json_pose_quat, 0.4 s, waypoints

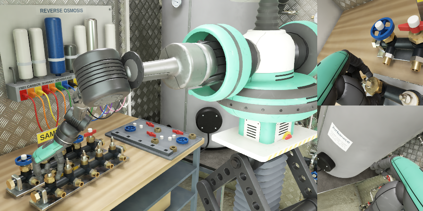R 264 -355 486, -1 0 -100, 88 -48 -1, 96, tips 15 -12 123, 21 106 124, 4 106 125, -13 107 122, -28 104 102. L 343 557 85, -1 0 -100, -44 -90 0, 21, tips 15 -21 124, 15 -71 125, 6 -44 74, -10 -40 66, -21 -40 59. Base. Camera -505 753 597, 77 -56 -32, -58 -81 1
{"right": {"position": [0.264, -0.355, 0.486], "rotation": [0.004, -0.859, -0.512, 0.004], "gripper": 0.096, "thumb": [0.015, -0.012, 0.123], "index": [0.021, 0.106, 0.124], "middle": [0.004, 0.106, 0.125], "ring": [-0.013, 0.107, 0.122], "little": [-0.028, 0.104, 0.102]}, "left": {"position": [0.343, 0.557, 0.085], "rotation": [0.001, -0.974, 0.228, 0.003], "gripper": 0.021, "thumb": [0.015, -0.021, 0.124], "index": [0.015, -0.071, 0.125], "middle": [0.006, -0.044, 0.074], "ring": [-0.010, -0.040, 0.066], "little": [-0.021, -0.040, 0.059]}, "base": [0.000, 0.000, 0.000]}

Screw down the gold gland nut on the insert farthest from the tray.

{"left": {"position": [0.343, 0.557, 0.082], "gripper": 0.016, "thumb": [0.015, -0.025, 0.124], "index": [0.016, -0.064, 0.125], "little": [-0.022, -0.040, 0.058]}}
